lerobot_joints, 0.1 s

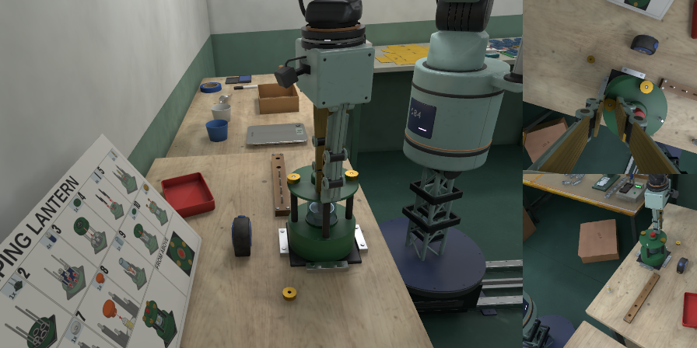R joints -34 46 82 0 51 43, 773 500 178, 0 0 -100, -15 -99 0, 23. Torso joints 233. Base. Camera 1049 998 525, -26 -83 -49, -94 33 -6
{"j1.pos": -34.0, "j2.pos": 46.4, "j3.pos": 82.4, "j4.pos": -0.1, "j5.pos": 51.3, "j6.pos": 42.9, "grip.pos": 13, "t1.pos": 232.8, "forward.pos": 0.0, "left.pos": 0.0, "turn_left.pos": 0.0}

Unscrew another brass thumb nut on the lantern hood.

{"j1.pos": -34.0, "j2.pos": 46.3, "j3.pos": 82.4, "j4.pos": -0.2, "j5.pos": 51.3, "j6.pos": 21.5, "grip.pos": 0, "t1.pos": 232.8, "forward.pos": 0.0, "left.pos": 0.0, "turn_left.pos": 0.0}
